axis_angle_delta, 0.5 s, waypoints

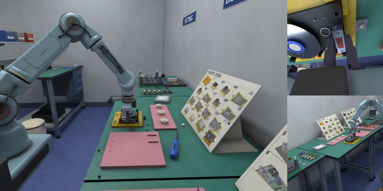R 303 -442 859, 1 1 -100, -100 0 -1, 16. Base. Camera -508 -496 1219, 96 -3 -29, -3 -100 0

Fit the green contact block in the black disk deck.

position: 0.2 -0.1 0.8; rotation: -0.95 -0.29 0.07 0.1; gripper: 3.1
